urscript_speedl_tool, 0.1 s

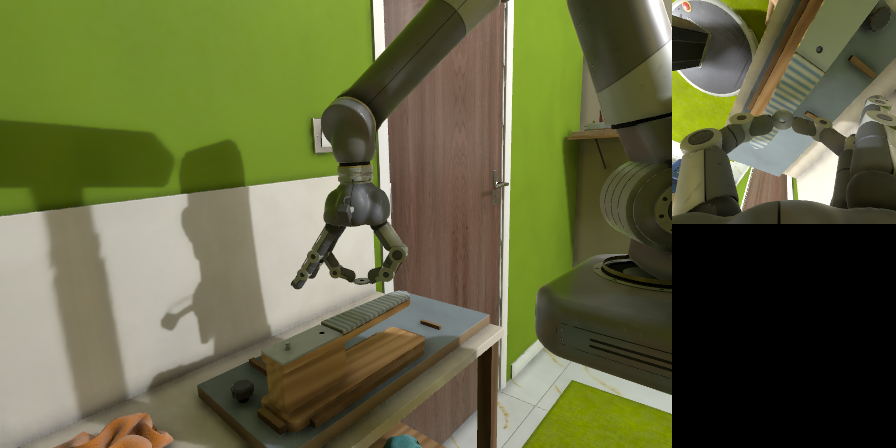R 31 231 672, 0 100 1, -95 0 31, 22, tips 0 -25 158, 30 110 169, 0 20 160, -30 108 170. Camera 426, -1 18 98, 100 6 0

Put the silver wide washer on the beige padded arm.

speedl(in_tool([0.205, 0.119, -0.033, 0.00, 0.00, 0.00]), a=5)
rq_move(242)
set_thumb([0.000, 0.000, 0.000])
set_index([0.000, 0.000, 0.000])
set_middle([0.000, 0.000, 0.000])
set_ring([0.000, 0.000, 0.000])
